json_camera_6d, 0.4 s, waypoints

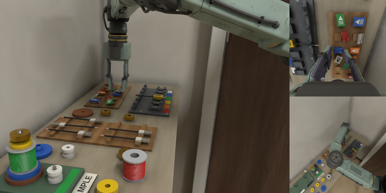R -96 -39 856, -4 95 30, -99 -7 8, 35. Base. Camera 276, 4 -95 -30
{"arm": {"position": [-0.096, -0.039, 0.856], "rotation": [-0.097, 0.298, -0.950, -0.994, -0.070, 0.079], "gripper": 0.035}, "base": [0.000, 0.000, 0.000]}

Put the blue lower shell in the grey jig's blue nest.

{"arm": {"position": [-0.097, -0.025, 0.861], "rotation": [-0.099, 0.297, -0.950, -0.994, -0.073, 0.081], "gripper": 0.035}, "base": [0.000, 0.000, 0.000]}
